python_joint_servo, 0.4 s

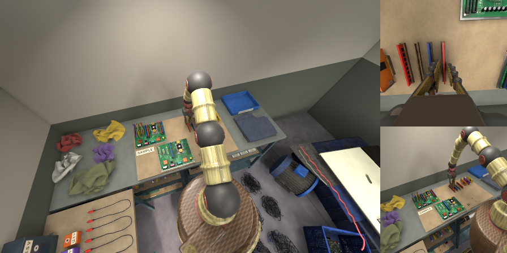R joints 28 66 -8 89 3 34 169, 635 -317 65, 1 3 -100, 35 94 3, 20. Torso joints 412. Base. Camera 39 140 1045, 46 -37 -81, -63 -78 0
arm.servo_j([0.497, 1.151, -0.145, 1.552, 0.056, 0.586, 2.958])
arm.gripper.move(0.020)
torso.move(0.412)
base.move(0.000, 0.000, 0.000)

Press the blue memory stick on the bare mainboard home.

arm.servo_j([0.496, 1.171, -0.138, 1.538, 0.057, 0.572, 2.957])
